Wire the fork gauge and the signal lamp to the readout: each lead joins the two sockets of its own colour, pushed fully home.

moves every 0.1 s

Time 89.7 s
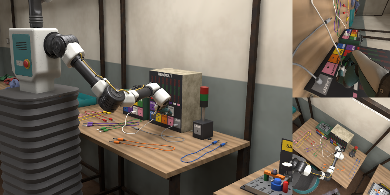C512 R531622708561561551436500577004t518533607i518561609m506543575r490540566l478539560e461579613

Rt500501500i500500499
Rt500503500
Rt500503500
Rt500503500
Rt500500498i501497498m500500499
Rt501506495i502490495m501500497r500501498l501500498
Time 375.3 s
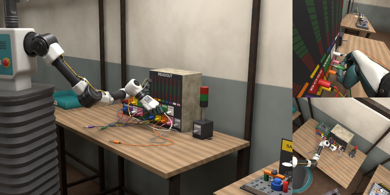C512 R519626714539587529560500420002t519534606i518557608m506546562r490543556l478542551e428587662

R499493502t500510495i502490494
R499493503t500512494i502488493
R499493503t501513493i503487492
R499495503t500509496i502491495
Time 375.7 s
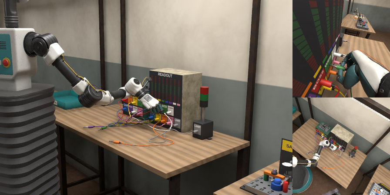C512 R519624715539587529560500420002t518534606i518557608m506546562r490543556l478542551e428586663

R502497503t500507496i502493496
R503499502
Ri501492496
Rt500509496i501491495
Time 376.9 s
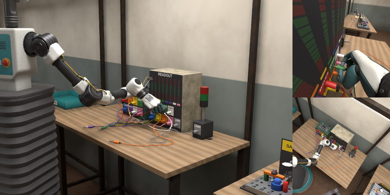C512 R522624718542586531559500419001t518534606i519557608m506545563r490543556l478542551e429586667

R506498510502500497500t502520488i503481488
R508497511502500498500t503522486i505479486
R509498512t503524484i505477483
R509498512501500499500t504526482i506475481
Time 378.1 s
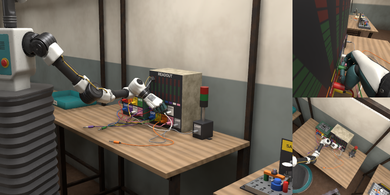C512 R525624721544584532558500419000t513537604i518559608m506545563r490543556l478542551e429585675

R499498501t507515493i504483489m500500503r500499502l501499503
R499498500t505501500i500498497m500498507r500499505
R499498502t504492502i499507500m500499507r500498509l500499505
Rt504491502i499508500r500498508l500499504
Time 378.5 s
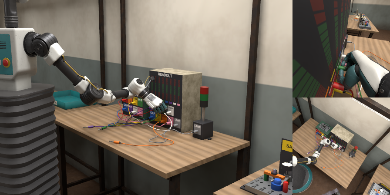C512 R525623721544584532559500419005t517533606i518562607m507543569r490541563l478540555e429585672

Rt502491502i499508500m500500504r500499506
Ri500503500m500500504r500499504l500500502
Rt501493501m500501505l500500502
R497499501i500499500m499501505
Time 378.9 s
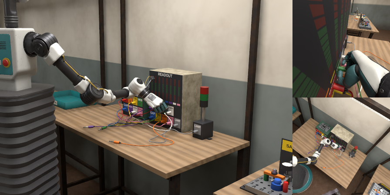C512 R525623721544584532559500419011t518529606i518567608m507543572r490540568l478540558e429585672

R491491496t500494501i500499500m499501506l501499502
R485481490m499501505r500500499
R476470480t499497501m500500501
R469466474499498502500t499502500m500500498r500500498
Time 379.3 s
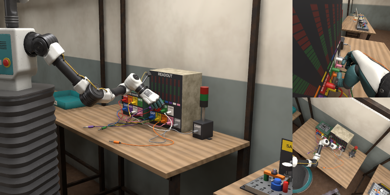C512 R518614716544584532559500419016t518524607i518567608m506544577r490540567l479539560e430585661

R468474474495491510500t499503500
R473487480491484518500t499503499
R479498487487479523500
R483503493485476525500
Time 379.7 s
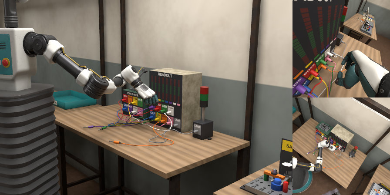C512 R507611708514595527576507435013t517527606i518566608m506544575r490540566l479539560e440570641

R485504496483474524500
R486505495483473523500
R486506495485471521500
R487506494488469521500
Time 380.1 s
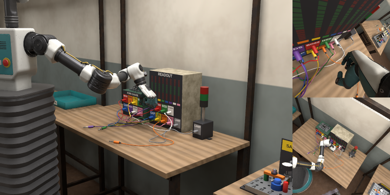C512 R501614705480598506590521462012t517528606i518566608m506544575r490540566l479539560e444564642

R486506494493468521500
R487506494496469521500
R487506494497469521500
R486506495497469520500
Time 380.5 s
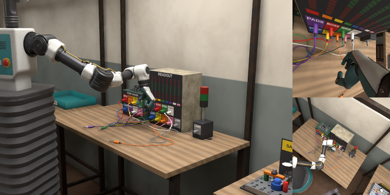C512 R494617701452585479586550505012t517528606i518566608m506544575r490540566l479539560e445562644

R486506496498469519500
R486506496499470516500
R487505496501473513500
R488505495504475510500
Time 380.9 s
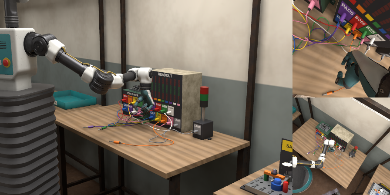C512 R489619699447574458564567537012t517528606i518566608m506544575r490540566l479539560e445566649

R489504495507477509500
R490503495509479508500
R491503497510481509500
R491503497509481510500
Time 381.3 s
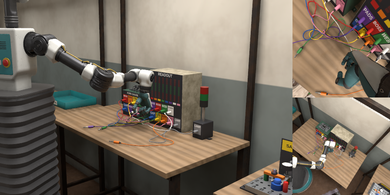C512 R485622697452573452540568562012t517528606i518566608m506544575r490540566l479539560e446562645

R491504497508481511500
R490504497507481512500
R489504497506480512500
R489504497507478511500
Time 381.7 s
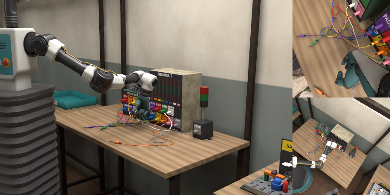C512 R481624695455570445508565576012t517528606i518566608m506544575r490540566l479539560e445564648

R488504497511476510500
R486504496515475509500
R485505494519474508500
R485505494523475507500
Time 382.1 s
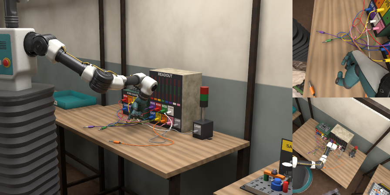C512 R477627693466578448471544585012t517528606i518566608m506544575r490540566l479539560e445564647

R486505494524476508500
R486505494524477509500
R487505496521480510500
R490503497516483509500
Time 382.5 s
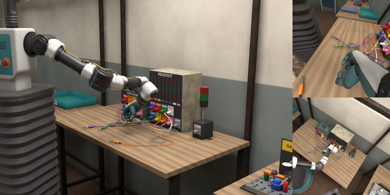C512 R472630692468588464441511580012t517528606i518566608m506544575r490540566l479539560e445562643

R492502498512487508500
R494501498508492506500
R496500499504496503500
hold
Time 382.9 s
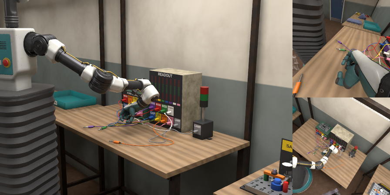C512 R470631692466589470432499574012t517528606i518566608m506544575r490540566l479539560e445564646

hold
hold
B502504500
B507514500
B514527501
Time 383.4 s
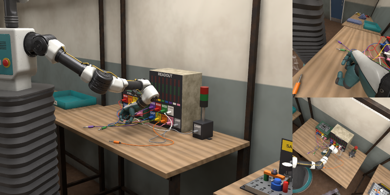C512 R470631692466589470432499574012t517528606i518566608m506544575r490540566l479539560e443564647

B521540501
B525548501
B526549500
B523544500
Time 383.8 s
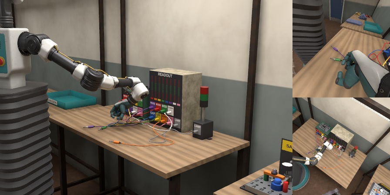C512 R454631711466589469432500574012t517528606i518566608m506544575r490540566l479539560e429564663

B518535501
B511522501
B504508500
hold
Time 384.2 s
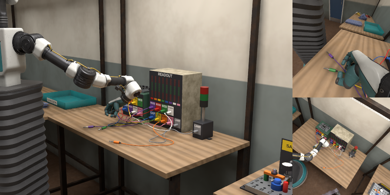C512 R446631720466589469432500573012t517528606i518566608m506544575r490540566l479539560e421565673

hold
hold
hold
hold
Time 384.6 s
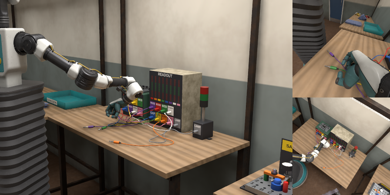C512 R447631718466589470432499574012t517528606i518566608m506544575r490540566l479539560e422564673

R497497501
hold
hold
hold
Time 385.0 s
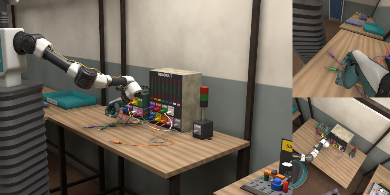C512 R447631719466589469432499573012t517528606i518566608m506544575r490540566l479539560e422564673

R492505497500501500500
R485513495500503500500
R481520492500504499500
R480523492500504499500
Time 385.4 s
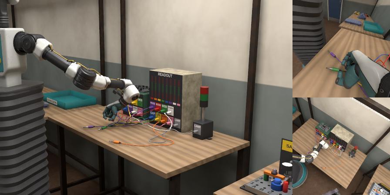C512 R442637717465589471435500576012t517528606i518566608m506544575r490540566l479539560e420564668

R486525494
R493523498
R497518500
R499512501
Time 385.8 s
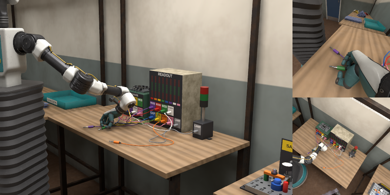C512 R439647715465589471436500577012t517528606i518566608m506544575r490540566l479539560e417570669

R499506501
hold
hold
Rt500501500i500498500
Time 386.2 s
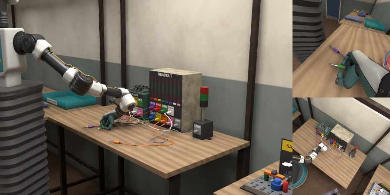C512 R439648715465589471436500577012t517528606i518566608m506544574r490540566l479539560e416572670

R500499500t500503500i500495500
Rt500504500
Ri500498500
Rt500503501i500501500
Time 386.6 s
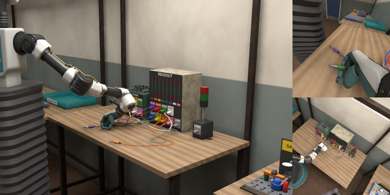C512 R439648715465589471436500577007t517531606i518563608m506543574r490540566l479539560e416572671

hold
Rt500499499i500498499
Rt500504497i501492497m500500498r500501498l500500498
Rt501508496i502488495m501500497r500500497l500500497
